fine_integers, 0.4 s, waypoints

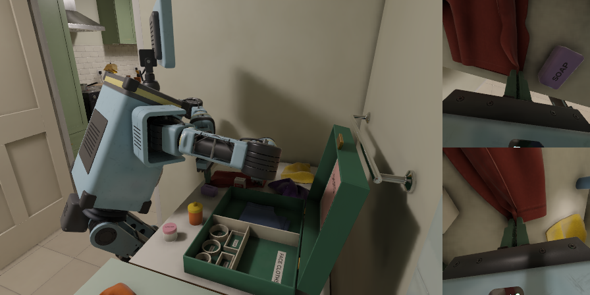R 485 -275 829, 38 28 -88, 73 49 47, 5. L 299 -124 831, 11 7 -99, -81 -57 -14, 3. Base. Camera -236 -1012 1389, 53 77 -36, 82 -57 0
48454,-27523,82868,13402,25276,6453,453,29932,-12386,83138,-26824,13892,-1025,254,0,0,0

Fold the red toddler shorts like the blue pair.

48736,-27346,82718,13430,25304,6349,0,30843,-11548,82931,-26813,13893,-1011,0,-4,2,0
